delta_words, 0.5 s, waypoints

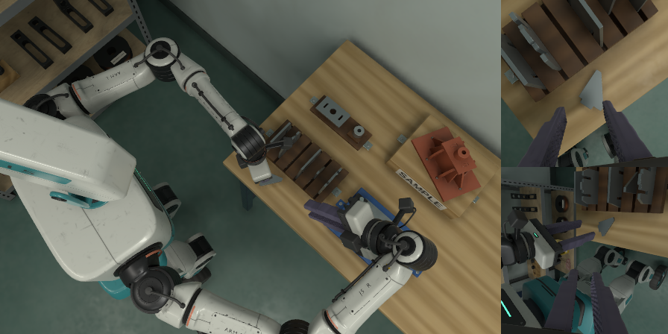R 143 895 148, -57 71 40, 43 68 -59, 19. L 29 1081 296, 14 99 3, 31 -2 -95, 52. Base. Camera 1155, 0 96 27, 100 0 0

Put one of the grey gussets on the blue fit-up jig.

R left 1 near 1 tipright 1 L right 13 down 28 near 9 tipaway 2 cw 5 tipright 4 close 4 B499500500
